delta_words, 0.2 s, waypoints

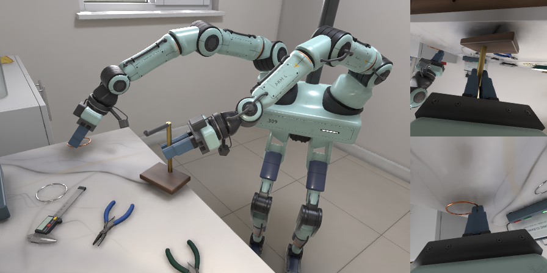R -366 433 740, -56 80 -19, 17 -11 -98, 1. L -76 374 612, -89 40 -24, 26 0 -96, 11. Camera 468, 2 47 88, 100 -4 0

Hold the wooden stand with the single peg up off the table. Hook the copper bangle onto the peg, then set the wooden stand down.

R right 15 up 26 near 13 tipnear 8 cw 8 tipright 7 close 1 L up 19 away 1 tipaway 0 close 11
